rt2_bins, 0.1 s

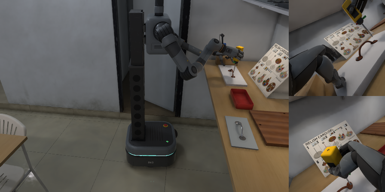R 651 -25 204, 69 53 -50, 60 -80 -1, 36, tips 21 19 123, 26 71 124, 6 71 124, -15 71 121. L 677 204 58, 51 -39 -77, -62 45 -64, 70, tips 17 -3 121, 27 -89 125, 6 -89 125, -13 -40 67. Base. Camera -16 -1587 702, -2 88 -48, 100 2 -1

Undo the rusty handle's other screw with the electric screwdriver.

0 128 128 128 128 128 128 199 128 128 128 128 128 128 128 128 128 128 128 128 128 128 128 128 128 128 38 128 129 128 128 128 128 128 128 128 128 128 128 128 128 128
